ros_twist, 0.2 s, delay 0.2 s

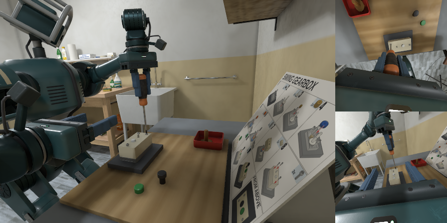R 410 -263 1051, 17 99 0, 99 -17 0, 76. L 452 -62 1079, 3 -2 -100, -54 -84 0, 29. Base. Camera 641 -580 1159, -20 94 -26, 98 20 -6

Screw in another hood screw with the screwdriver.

right_twist: {linear: {x: 0.000, y: 0.000, z: 0.000}, angular: {x: 0.00, y: 0.00, z: 0.00}}
right_gripper: {position: 0.076}
left_twist: {linear: {x: 0.007, y: 0.001, z: 0.035}, angular: {x: -0.04, y: 0.03, z: 1.10}}
left_gripper: {position: 0.001}
cmd_vel: {linear: {x: 0.000, y: 0.000}, angular: {z: 0.00}}
